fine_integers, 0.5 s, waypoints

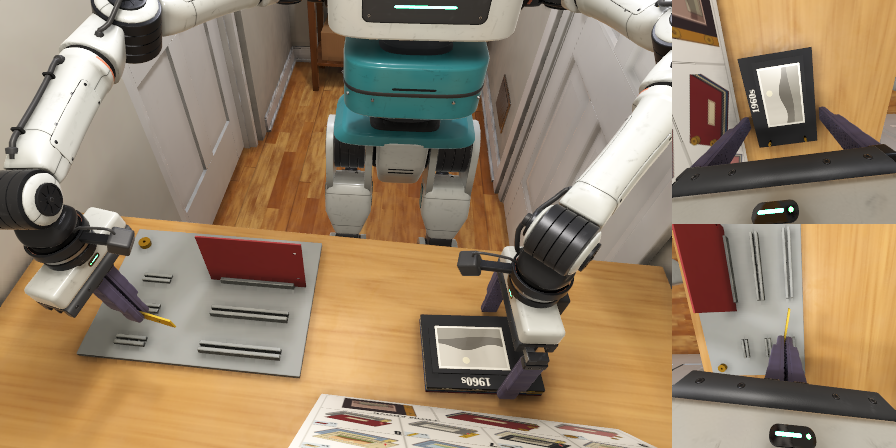R 582 -412 89, -7 9 -99, 97 -24 -9, 2. L 573 132 36, 0 -1 -100, -100 -5 0, 128. Base. Camera 902 -75 686, -65 -7 -76, -8 100 -2
58248,-41201,8896,-23871,-18572,-22,227,57288,13202,3638,22661,-21651,78,12800,0,0,0

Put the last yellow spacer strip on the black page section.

55337,-32942,13915,-25184,-10268,17,18,56077,5778,11832,21543,-20754,2212,12800,-13,7,2
